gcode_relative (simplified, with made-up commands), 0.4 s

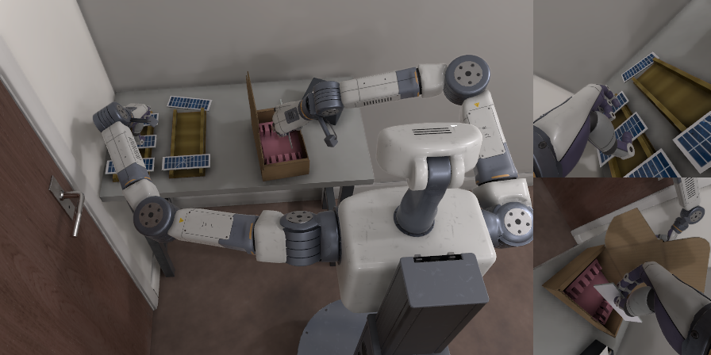R 486 221 935, 50 -1 -87, -17 98 -11, 0, tips 16 40 124, 24 54 125, 6 53 125, -10 43 56, -22 42 51. L 564 647 877, 5 -2 -100, -98 17 -6, 34, tips 16 -13 109, 15 -80 110, 6 -44 74, -10 -40 66, -22 -39 60. Base. Camera -432 289 2049, 56 0 -83, -5 -100 -4

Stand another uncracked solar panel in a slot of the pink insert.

T1 G91 G1 X0.0 Y0.0 Z0.0 A0.0 B0.0 C0.0 S0.2
T2 G91 G1 X4.2 Y42.6 Z-30.0 A4.1 B2.7 C8.8 S33.7
